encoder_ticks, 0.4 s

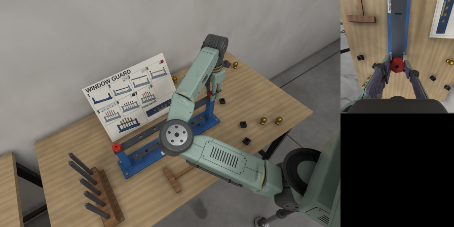R joints -25 104 76 104 72 100 26, 634 -234 200, 0 -1 -100, 95 -32 0, 33. Torso joints 596. Base. Camera 350 318 874, 43 -42 -80, -78 -62 -9
1769,3236,2908,3228,2868,3183,2344,33,596,0,0,2048

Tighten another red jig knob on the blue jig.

1771,3229,2900,3233,2879,3196,2924,0,596,0,0,2048
